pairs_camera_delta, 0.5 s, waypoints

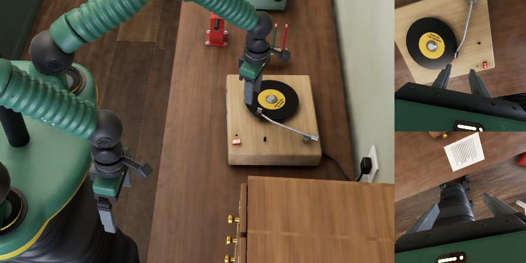R -176 162 1267, 0 64 77, -20 75 -63, 110. L 163 -112 1682, 0 64 77, -47 68 -56, 44. Camera 1417, 0 -64 -77

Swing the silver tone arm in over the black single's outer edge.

R: position x=+0 y=+0 z=+0 rotation rx=+0.0 ry=+0.1 rz=-0.1 | L: position x=-67 y=-18 z=-47 rotation rx=-0.1 ry=-0.6 rz=+0.1 grip=+66
